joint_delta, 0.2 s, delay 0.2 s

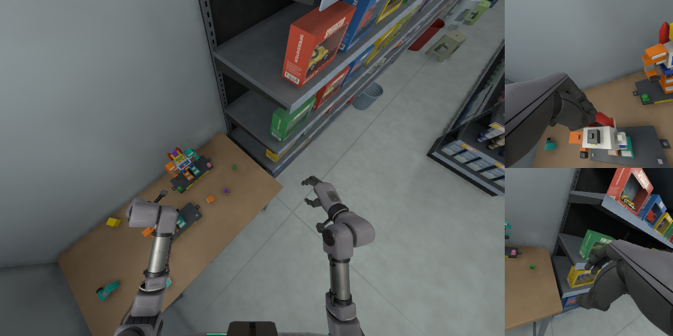R joints -21 4 136 20 -58 0, 404 -215 331, 31 29 -90, 94 7 34, 50, tips 15 15 124, 23 79 125, 5 79 125, -11 40 66, -27 37 60. L joints -13 13 117 -22 -92 70, 350 418 263, 0 0 -100, -37 -93 0, 0, tips 14 -39 124, 20 -48 125, 5 -47 125, -11 -40 63, -27 -38 57. Torso joints 669. Base. Head 0 66. Camera 219 0 979, 41 0 -91, 0 -100 0

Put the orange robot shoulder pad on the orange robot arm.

R500500499500501499501t500500500i500500500r500500500l500500500 L504503509503488496500t503486496i499503498m500502498r500500501l500501501 B500500500
